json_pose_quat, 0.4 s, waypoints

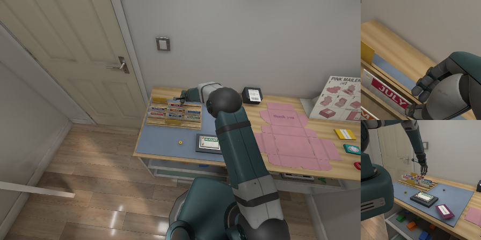R 581 477 102, -10 19 -98, 91 40 -1, 15, tips 15 32 125, 21 62 125, 5 62 125. Base. Head 26 57. Camera 3 204 874, 48 24 -84, 44 -90 0
{"arm": {"position": [0.581, 0.477, 0.102], "rotation": [0.096, -0.543, -0.832, -0.054], "gripper": 0.015, "thumb": [0.015, 0.032, 0.125], "index": [0.021, 0.062, 0.125], "middle": [0.005, 0.062, 0.125]}, "base": [0.000, 0.000, 0.000], "head": [0.456, 1.001]}

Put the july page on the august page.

{"arm": {"position": [0.581, 0.479, 0.071], "rotation": [0.094, -0.542, -0.833, -0.061], "index": [0.021, 0.063, 0.125]}, "head": [0.454, 1.000]}
